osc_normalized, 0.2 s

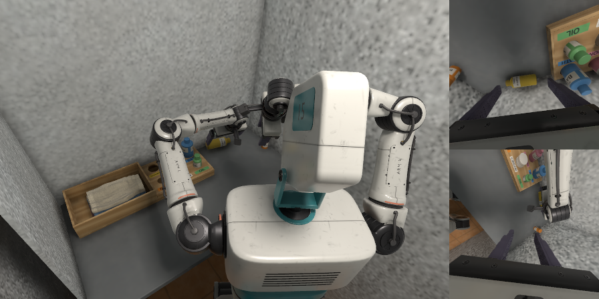R 381 30 1136, 50 -2 -87, 86 -3 50, 57. L 627 150 910, 49 19 -85, -36 93 0, 128. Base. Camera -302 205 1666, 75 -6 -66, -4 -100 4

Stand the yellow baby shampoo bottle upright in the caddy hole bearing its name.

[0.000, 0.000, 0.000, 0.000, 0.000, 0.000, 0.12, 0.090, 0.002, -0.056, 0.000, 0.000, 0.000, -1.00, 0.000, 0.000, 0.000]
